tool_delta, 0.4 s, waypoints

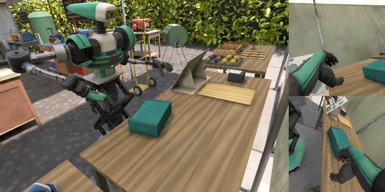R -274 463 763, 0 100 0, 93 0 37, 51, tips 15 14 124, 21 80 125, 4 80 125, -13 81 122, -27 83 109. L 123 445 1215, 12 52 -85, -51 77 40, 52, tips 15 -14 124, 21 -80 125, 4 -81 125, -13 -81 122, -27 -83 109. Base. Camera 618, -4 46 89, 100 9 0

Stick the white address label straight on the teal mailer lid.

R500501500500500500501t500500500i500500500m500500500r500500500 L499500500500500500501t500500500i500500500m500499500r500500500l500500500 B500594500
